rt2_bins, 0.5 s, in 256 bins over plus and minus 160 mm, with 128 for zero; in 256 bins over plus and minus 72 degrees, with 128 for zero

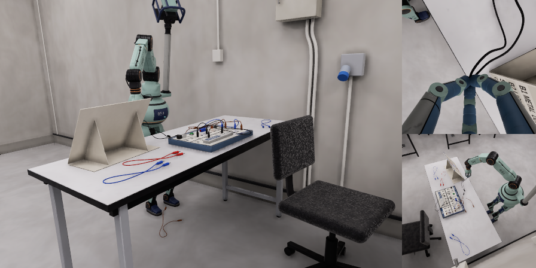R 356 -460 878, -1 1 -100, 58 -82 -1, 0, tips 0 -5 148, 7 4 147, -6 5 147. Base. Camera 1717 -1517 1174, -62 75 -23, 77 63 -3

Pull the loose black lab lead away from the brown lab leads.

0 181 153 82 128 128 128 255 128 128 128 128 128 128 128 128 128 128 128 128
